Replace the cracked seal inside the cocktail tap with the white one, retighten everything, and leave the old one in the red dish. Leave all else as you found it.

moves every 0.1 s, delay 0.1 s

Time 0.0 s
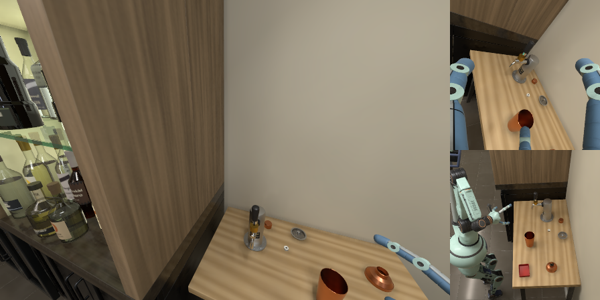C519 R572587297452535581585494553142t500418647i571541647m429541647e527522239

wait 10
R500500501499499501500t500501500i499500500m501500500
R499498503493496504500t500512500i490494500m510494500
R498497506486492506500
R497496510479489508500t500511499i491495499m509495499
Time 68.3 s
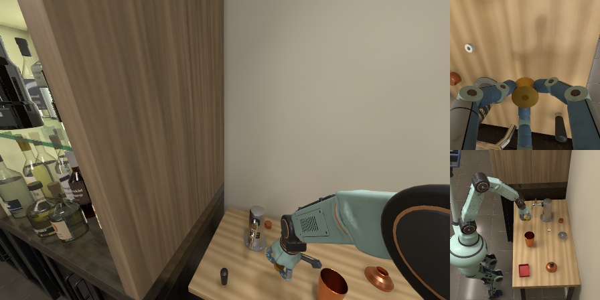C519 R549656347500599515412508452029t500478646i520510646m480510645e548532277

R503547496484511501500
R501538498491506500500
R500530499
R499521500
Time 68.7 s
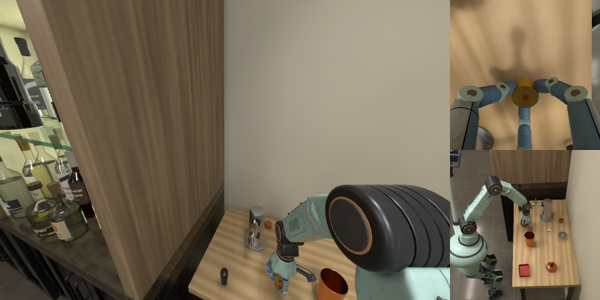C519 R550674346500600499408500461029t500478646i520510646m480510645e548543292

R499514500
R500507500
hold
Ri477484485m523486486
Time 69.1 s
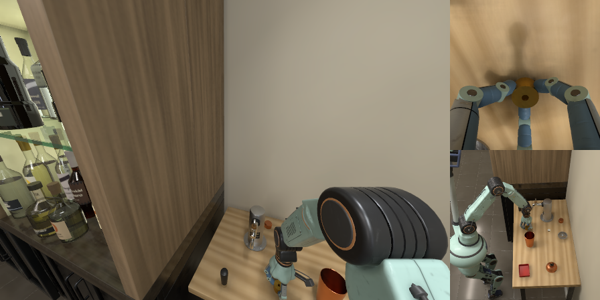C519 R550677346500600500408500461029t500478646i520510645m480510645e548545295

hold
R500500500
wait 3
Rt500517492i479485487m521487488
Rt500508497i490493495m510494495
Rt500499500i501500500m499500500
Rt500498500i502501500m498501500
Rt500497500i503502500m497502500
hold
hold
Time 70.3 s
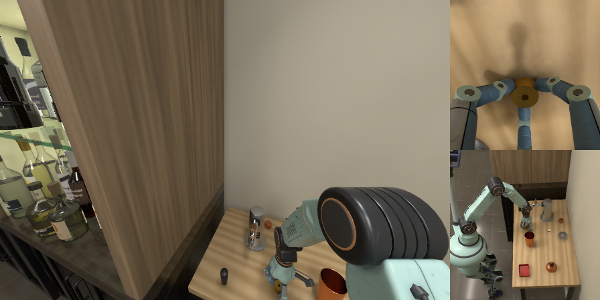C519 R550677346500600500408500461036t500474646i523512646m477512645e548545294

Rt500498500i501501500
Rt500497501i502502501m498502501
R500497500t500495501i504503501m496503501
R500492500m496503501
R500486500500499500500t500497500
R500481500
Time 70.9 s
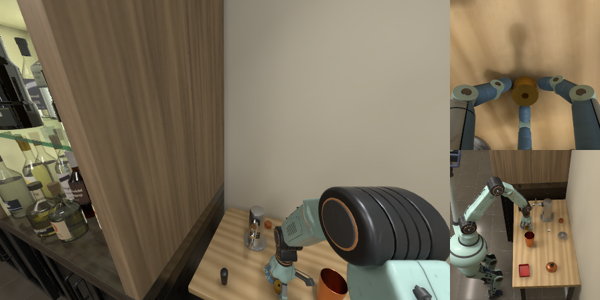C519 R550675346500600500408500461045t500469647i527515647m473515646e548543292

R499472501504498500500
R498462502510497500500t500503500i497499500m502499500
R497454504517497500500t500505500i495498500m504498500
R494448507522498500500t500505500
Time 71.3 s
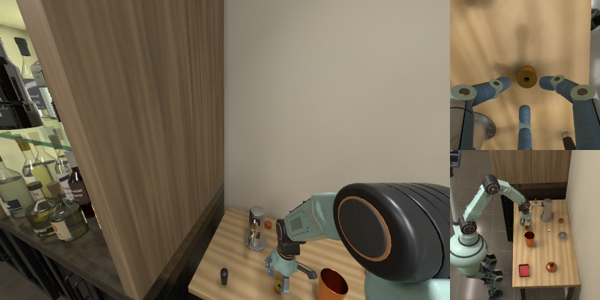C519 R549661347500599510409505458045t500470647i526515647m473515646e548533279

R491447511522498500500t500501500i499500500m501500500
R489449515520498501500t500504499i495497498m505498499
R486450520514497501500t500501500i499499500m501500500
R483453523505497501500t500504499i495497499m505497499
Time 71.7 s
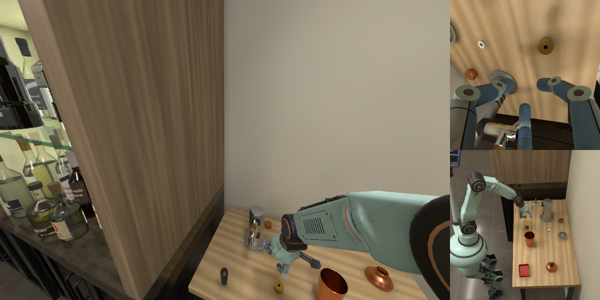C519 R545638353499591541411517459036t500474646i522513646m477513646e547524261

R480455529496497500500t500500501i501500501m500500501
R478458533488497500500
R476465535480498499500
R475474535475498498500i501501500
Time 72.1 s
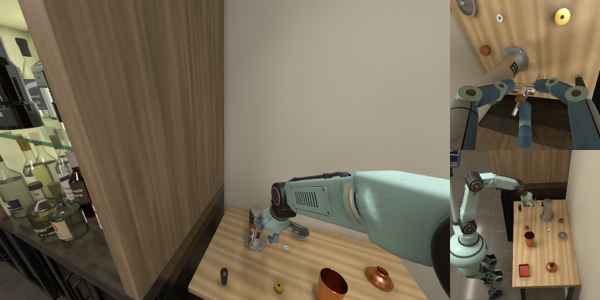C519 R536618365497595531412513453034t500475647i521512647m478513647e545527269

R479491529477497498500
R485509520483497498500
R492524510490498499500
R497534503496498500500t500500499
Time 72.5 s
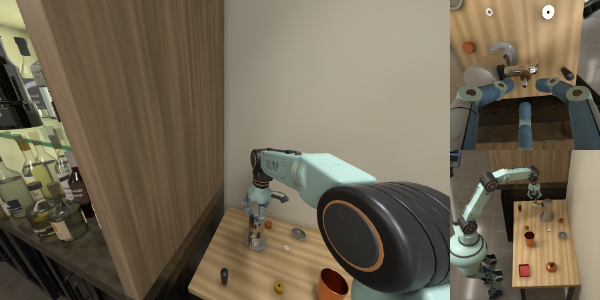C519 R528617375500600502415501448035t500475647i522513646m478513647e541541290

R500534500
R500528499500499500500t500504500i498499500m503498500
R500519500t500505500i496498500m505497500
hold
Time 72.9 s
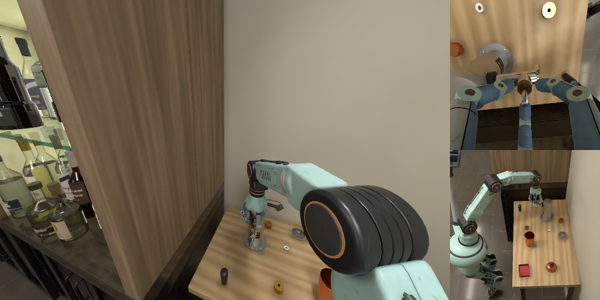C519 R528630375500600499416500446032t500476647i521512646m479512647e540544293

Rt500505500i496498500m505497500
Rt500505500i496498500m505497500
Rt500505500i496497500m505497500
Rt500505500i496497500m505497499
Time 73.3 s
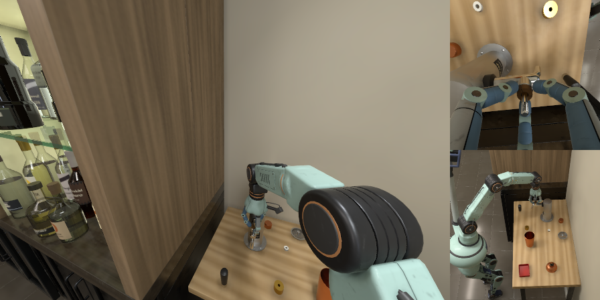C519 R528631375500600500416500446021t500482647i517510647m485509647e540544293

Rt500500499i496497500m501499499
Rt500502499i498499499m504498498
Rt500506497i494497496m508495496
Rt500509497i492496495m511494495
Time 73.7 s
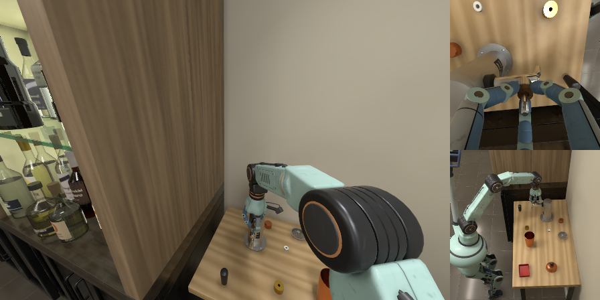C519 R528631375500600500416500447018t500483647i515508647m485508647e540544293

Rt500507497m510494495
Ri493496497
R500500499m509495496
hold
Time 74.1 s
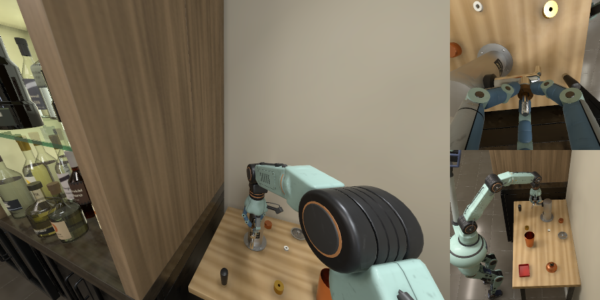C519 R528631375500600500416500447016t500484647i515508646m486508647e540544293

Rt500507497i492495496m510495495
R500495500t500508496i491495495m511494494
R500488500t500509496i490494495m512494494
R500481499t500507497i492495496m510495495
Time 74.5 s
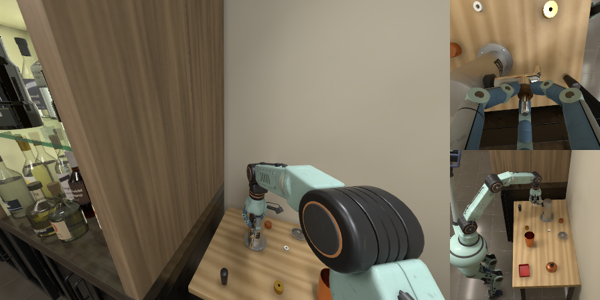C519 R528629375500600500416500447016t500484646i515508646m486508647e540544293

R500477500i493496497m509496496
R500476500
R500475500
R508478497504503500500t500506497
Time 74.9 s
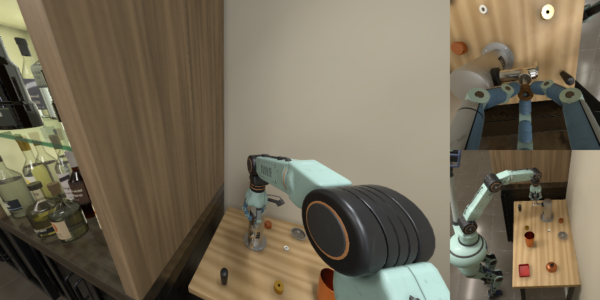C519 R528619375500600500416500447016t500484646i515508646m487508647e540542291

R520481493510507501500
R535487486518512503500
R548494481524517504500
R553500477525522504500t500507497i491495495m510494495
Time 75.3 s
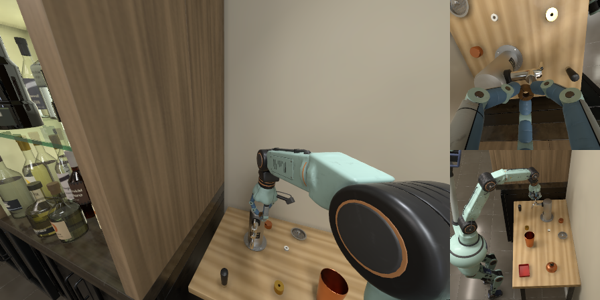C519 R539613372498598520409507459016t500484646i515508646m487508647e547529272

R554505475524525505500t500508496i489494494m511493494
R555508474520527505500t500509496
R554509474515527506500
R553511473509527506500
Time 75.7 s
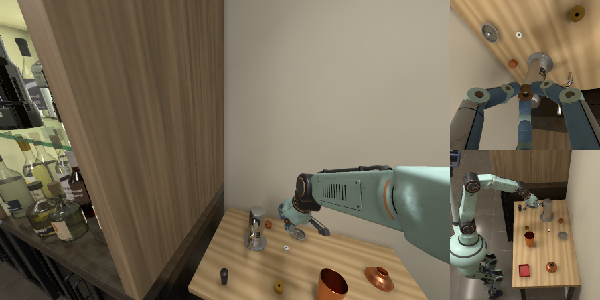C519 R563614362505586550400506499016t500485646i515508646m487508647e549521252

R551513473504526507500
R551514472501527508500
R551515471500527508500
R549517470499527508500
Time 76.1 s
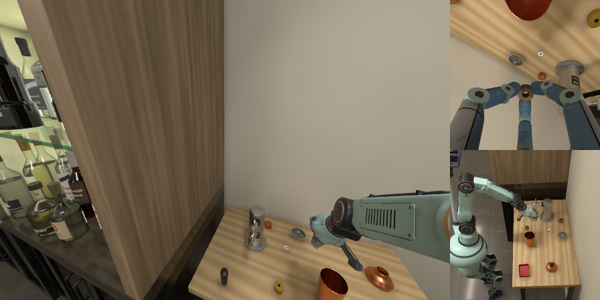C519 R586620349516584552408494538016t500485646i515508646m487508647e550521248

R548518469498526509500
R547519468499526508500
R547521466500527508500
R544523465500527508500
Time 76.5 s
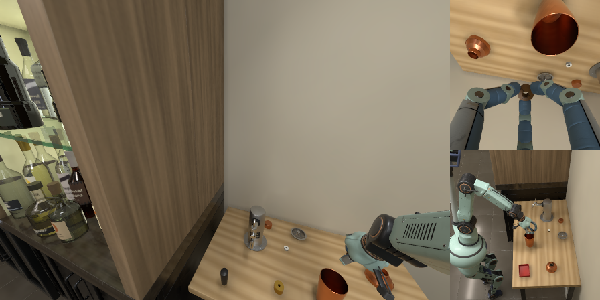C519 R607627335524586544431483570016t500485646i515508646m487508647e553521251

R543524466499527508500
R541527466498527509500
R540530465498528510500
R538533466496528511500
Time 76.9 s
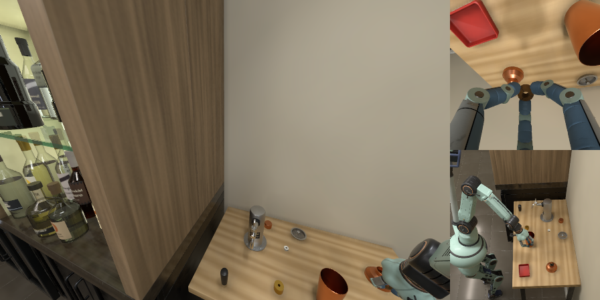C519 R625638320527590533468476592016t500485646i515508646m487508647e562524257

R534536469493527513500
R529540473490525516500
R524543479488522518500t500508497i490494495
R516537486488517516500t500505498i493495496m509496496
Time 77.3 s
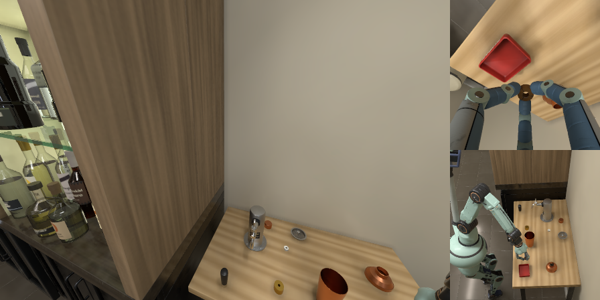C519 R639655306515598514510485598016t500485646i515508646m487508647e581533268

R508527494490513512500
R502516498493508508500
Rt500506497i492496496m508495496
hold
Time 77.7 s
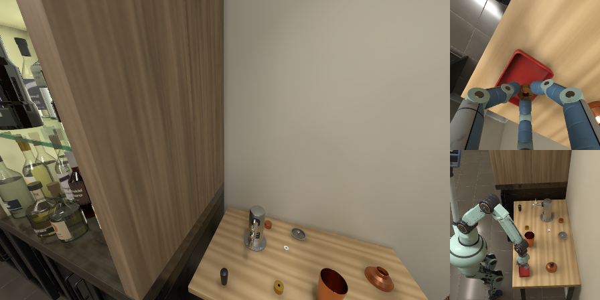C519 R642665303500600500527500596016t500484646i515508646m487508647e590540273

hold
hold
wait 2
R500501501
hold
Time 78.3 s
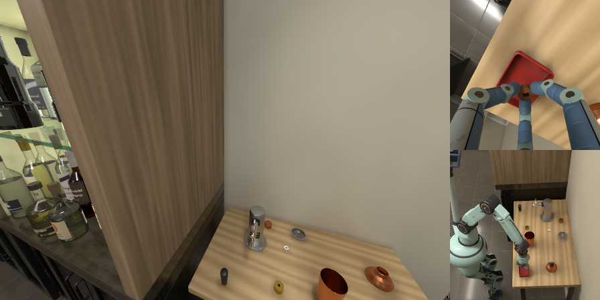C519 R641665303500600500527500596016t500484646i515508646m487508647e590540273

hold
hold
R504507500500501500500
R508516500
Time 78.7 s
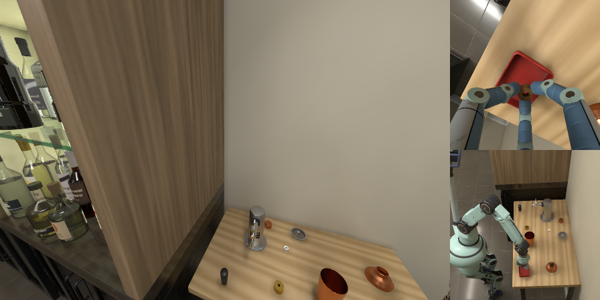C519 R642667303500600500528500596016t500484646i515508646m487508647e591541274

R508522500500502500500
R505524499
R502520499500502500500
R501513500t500505498i494497497m506496497
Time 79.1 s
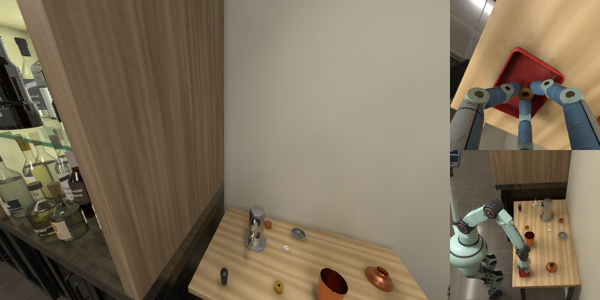C519 R645676303500600500530501595016t500484646i515508646m487508647e596547277

Rt500502499i498499499m502499499
R500502500t500499500i501501500m499501500
Rt500497500i503502500m497502500
Rt500496500i503502500m496502500
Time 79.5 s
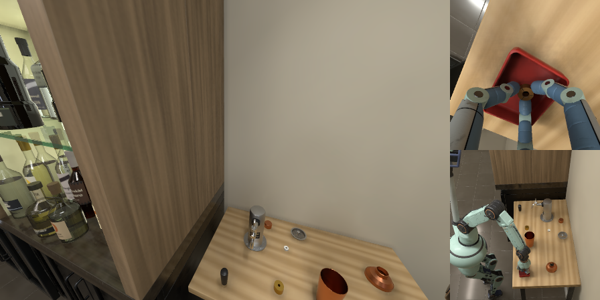C519 R645678303500600500531500595019t500483646i517509646m486508646e597548277

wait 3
Rm497501501
Ri501500500m497502501
hold
hold
R500495500500498500500i499500500m497502501
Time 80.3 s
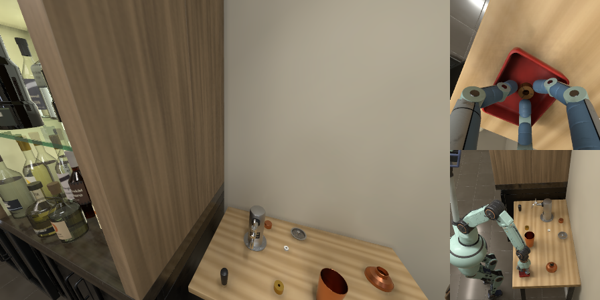C519 R645678303500600500531500595025t500479646i519510646m483510646e597548277

R500489500500495500500
R500484500500492500500t500499500
R500479502501489500500
R497476510502486498500i501500500m500500499
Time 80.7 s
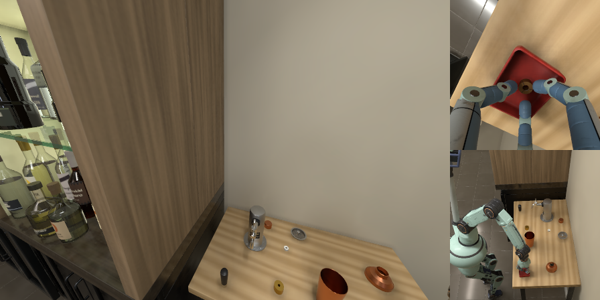C519 R645672303500600500522500598027t500479646i518510646m480512647e594544275

R492475521503483496500t500494500i505503500m496502499
R486479536504482495500t500493500i506504500
R481482548504482494500m496502500
R476487553504482495500t500498500
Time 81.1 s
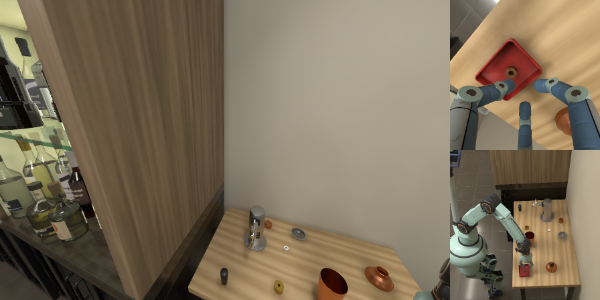C519 R641662315506600505497495600036t500473646i523513646m478513646e585540276

R473490555504481496500
R471494553502482498500
R468496552501482499500
R466497549501482499500
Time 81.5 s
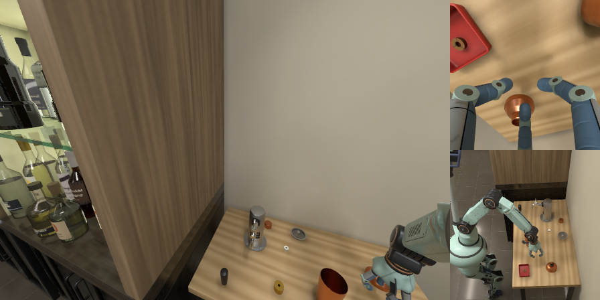C519 R628658339509599511469493595039t500472646i524514646m476514646e578542283

R464498548501482499500
R460500546501482499500
R458502544501482499500
R456503541501482500500
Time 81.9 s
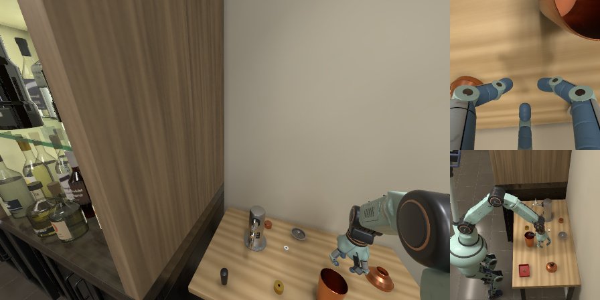C519 R612658360507599513444493583039t500472646i524514646m476514646e572546291

R454504539500482500500
R452507537498482500500
R451510535495482501500
R453513531493484502500
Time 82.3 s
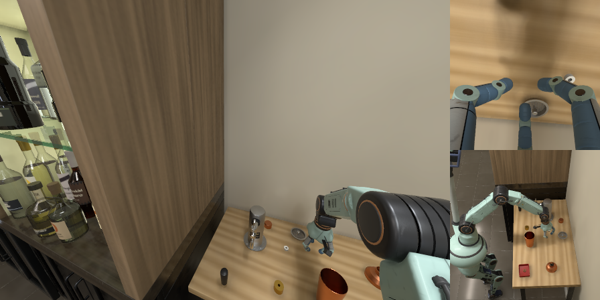C519 R591660377504599512424495564039t500472646i524514646m476514646e565554301

R458517526493487502500
R469519518493490502500
R483518510495493501500
R492511504497496501500
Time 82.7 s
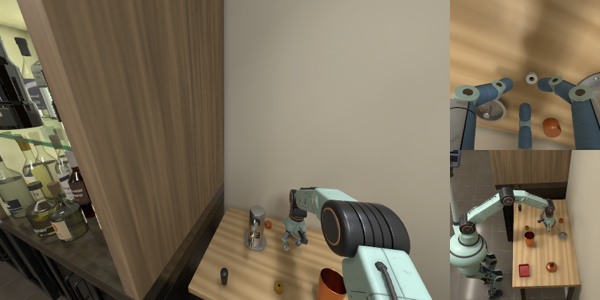C519 R575667386501600501413500550039t500472646i524514646m476514646e560566310

R497504501
hold
R501500500
hold
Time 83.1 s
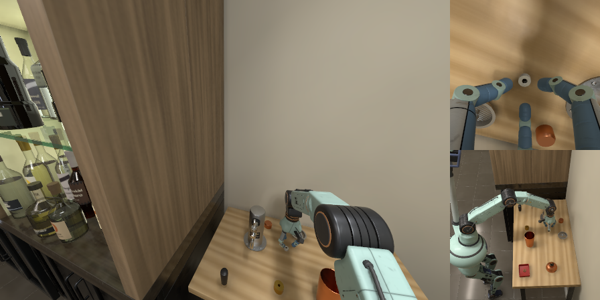C519 R574669387500600500412500548039t500472646i524514646m476514646e560568311

hold
R501511499t500502499i498499499m502499499
R501521499t500505498i494496498m506496498
R501522500t500501500i499499500m502499500
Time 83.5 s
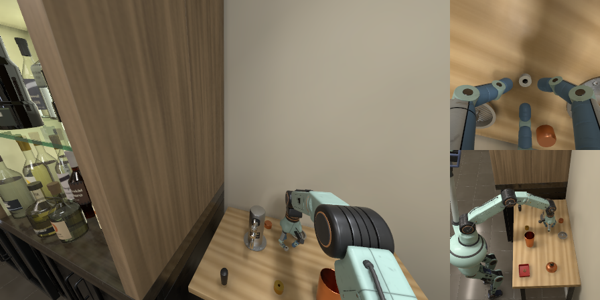C519 R574673387500600500412500548038t500473646i524514646m477513646e560570312

R501517500t500503499i496497499m504497499
R500509499t500497501i503501501m498501501
R500503499t500501500i498499500m502499500
Rt500499501i502501501m497502501
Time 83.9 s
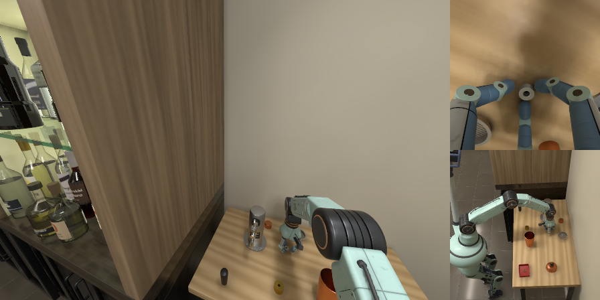C519 R574678387500600500412500548032t500475646i521512645m480511646e561572313

Ri501501501
Rt500503501i497499501m502499501
Rt500504501
Rt500504500i496498500
Rt500505500i496497500m504498500
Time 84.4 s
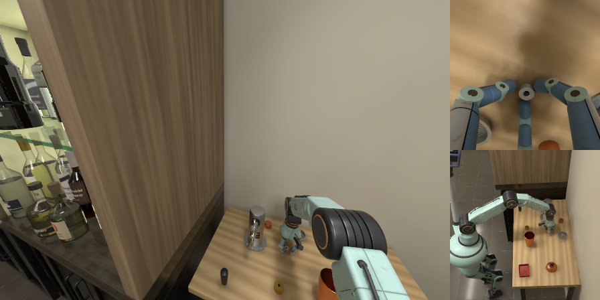C519 R575678387500600500412500548028t500478647i519511647m481511647e561572313

Rt500506500i496497500m504497500
Ri496498500m504498500
Rt500505500i495498500m504498500
Rt500506500i495498500m505498500
